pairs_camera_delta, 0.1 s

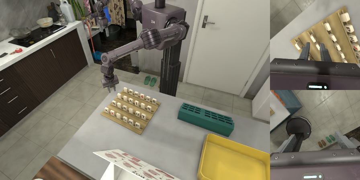R -264 -499 1345, 7 72 69, -55 -55 63, 110. L -168 1 1129, 3 63 77, 92 -31 22, 28. Base. Camera 943, -6 -72 -69

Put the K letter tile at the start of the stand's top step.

R: position x=+0 y=+0 z=+0 rotation rx=+0.0 ry=+0.1 rz=-0.1 | L: position x=-24 y=+57 z=+2 rotation rx=+0.1 ry=-13.7 rz=-11.1 | base forward=+0 left=+0 turn_left=+0.0
